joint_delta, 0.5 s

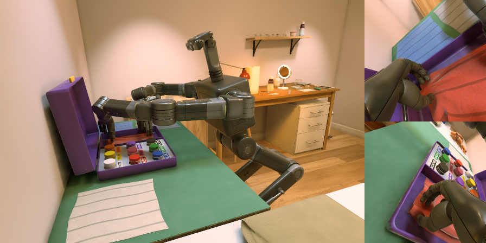R joints 101 54 -83 116 109 -61 -32, 438 -114 32, 0 2 -100, 1 100 2, 28, tips 15 25 124, 24 69 125, 7 69 125, -10 41 65, -22 40 58. L joints 106 -3 -90 42 119 -65 -52, 625 -118 31, 0 -1 -100, 0 100 -1, 29, tips 15 -25 124, 24 -68 125, 6 -69 125, -10 -40 66, -22 -39 59. Torso joints 130. Base. Camera 588 983 440, -28 -91 -31, -95 31 -4

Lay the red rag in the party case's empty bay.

R499504501501501499497499t499499501i500500500m500500500r500500501l500499501 L500495501492500498498499t500500500i500500500m500500500r500500500l501500499 B500500500
